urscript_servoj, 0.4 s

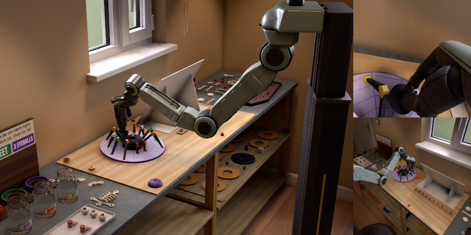R joints 12 34 86 -26 -92 38, 720 -214 91, -1 0 -100, 54 -84 0, 0, tips 20 44 148, 25 64 150, 9 54 76, -13 52 67. Torso joints 548. Base. Camera 281 1857 979, 9 -92 -37, -100 -10 1
servoj([0.2122, 0.5859, 1.5043, -0.4453, -1.6063, 0.6643])
rq_move(255)
set_thumb([0.020, 0.044, 0.148])
set_index([0.025, 0.064, 0.150])
set_middle([0.009, 0.054, 0.076])
set_ring([-0.013, 0.052, 0.067])
set_torso([0.548])
set_base([0.000, 0.000, 0.0000])

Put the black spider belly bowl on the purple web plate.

servoj([0.1934, 0.6159, 1.4641, -0.3820, -1.5473, 0.5669])
set_thumb([0.022, 0.064, 0.141])
set_index([0.025, 0.048, 0.143])
set_middle([0.009, 0.053, 0.077])
set_ring([-0.013, 0.051, 0.067])
set_base([0.000, 0.000, -0.0005])
